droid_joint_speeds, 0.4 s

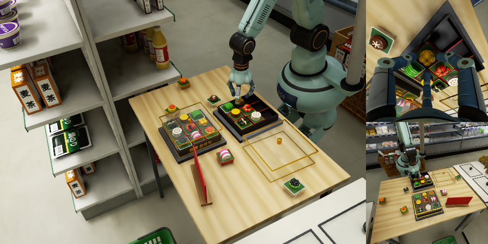R joints -6 6 130 -2 33 -99, 328 35 85, 1 0 -100, -29 96 -1, 48, tips 0 -32 146, 27 16 146, -28 16 146. Torso joints 227. Base. Camera 914 929 927, -25 -70 -67, -91 41 -10

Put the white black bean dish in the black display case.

[-0.49, -0.04, -0.26, -0.13, 0.32, 0.51, 0.64, 0.000, 0.000, 0.000, 0.002, 0.002, 0.002, 0.000, 0.000, 0.000, 0.000, 0.000, 0.000, 0.000]
